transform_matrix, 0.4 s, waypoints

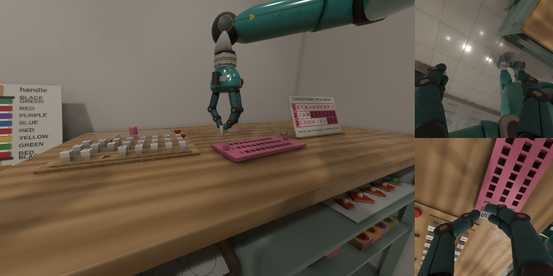R 408 -388 80, -2 1 -100, -100 -2 2, 11, tips 0 -15 145, 12 10 145, -12 15 147. L 289 332 258, 0 0 -100, 0 -100 0, 126, tips 0 75 145, 12 -74 147, -12 -74 147. Base. Head -46 14. Camera 163 -67 136, 68 -70 -24, -72 -70 0
right matrix: 0.023 -1.000 -0.016 0.408 -1.000 -0.023 0.006 -0.388 -0.006 0.015 -1.000 0.080; gripper: 0.011; thumb: 0.000 -0.015 0.145; index: 0.012 0.010 0.145; middle: -0.012 0.015 0.147
left matrix: 1.000 0.001 0.001 0.289 0.001 -1.000 -0.001 0.332 0.001 0.001 -1.000 0.258; gripper: 0.126; thumb: 0.000 0.075 0.145; index: 0.012 -0.074 0.147; middle: -0.012 -0.074 0.147
base: 0.000 0.000 0.000
head: -0.800 0.245

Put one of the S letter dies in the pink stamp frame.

right matrix: 0.027 -0.999 -0.018 0.395 -1.000 -0.027 0.005 -0.411 -0.006 0.017 -1.000 0.063; gripper: 0.000; thumb: 0.000 -0.013 0.143; index: 0.012 0.010 0.146; middle: -0.012 0.009 0.145
left matrix: 1.000 0.001 0.001 0.289 0.001 -1.000 0.000 0.332 0.001 0.000 -1.000 0.258
